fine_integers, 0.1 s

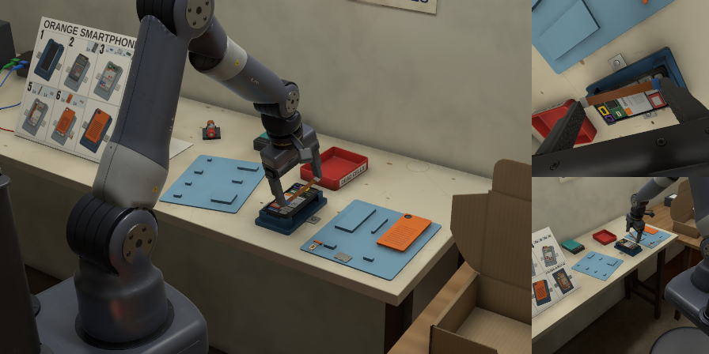R 533 56 82, 27 2 -96, -96 6 -27, 91. Camera -560 -1029 963, 59 64 -49, 72 -69 -4
53333,5628,8185,-20073,21190,-2493,9141

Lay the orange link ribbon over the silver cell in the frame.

52806,9389,7368,-23377,20474,-660,9046
